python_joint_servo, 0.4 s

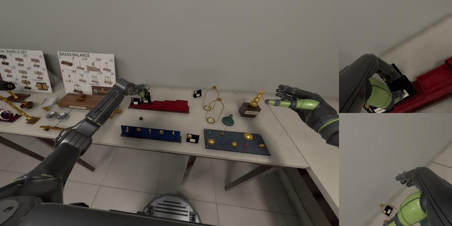R joints -4 46 32 137 51 -57 96, 451 -322 310, 68 70 -20, 72 -70 0, 96, tips 15 -12 123, 21 106 124, 4 106 125, -13 107 122, -28 104 102. L joints 49 32 -37 81 35 -63 31, 656 225 81, 16 -14 -98, -99 -2 -16, 6, tips 15 -34 124, 24 -55 125, 6 -55 125, -10 -42 56, -22 -42 51. Torso joints 443. Base. Camera 102 8 552, 68 8 -73, 11 -99 0
right.servo_j([-0.064, 0.800, 0.550, 2.394, 0.893, -1.001, 1.667])
right.gripper.move(0.096)
right.move_thumb(0.015, -0.012, 0.123)
right.move_index(0.021, 0.106, 0.124)
right.move_middle(0.004, 0.106, 0.125)
right.move_ring(-0.013, 0.107, 0.122)
right.move_little(-0.028, 0.104, 0.102)
left.servo_j([0.858, 0.558, -0.638, 1.419, 0.615, -1.107, 0.540])
left.gripper.move(0.006)
left.move_thumb(0.015, -0.034, 0.124)
left.move_index(0.024, -0.055, 0.125)
left.move_middle(0.006, -0.055, 0.125)
left.move_ring(-0.010, -0.042, 0.056)
left.move_little(-0.022, -0.042, 0.051)
torso.move(0.443)
base.move(0.000, 0.000, 0.000)

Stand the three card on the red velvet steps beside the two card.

left.servo_j([0.899, 0.542, -0.652, 1.341, 0.686, -1.114, 0.444])
left.gripper.move(0.000)
left.move_thumb(0.016, -0.044, 0.121)
left.move_index(0.023, -0.051, 0.124)
left.move_middle(0.006, -0.050, 0.123)
left.move_ring(-0.011, -0.042, 0.056)
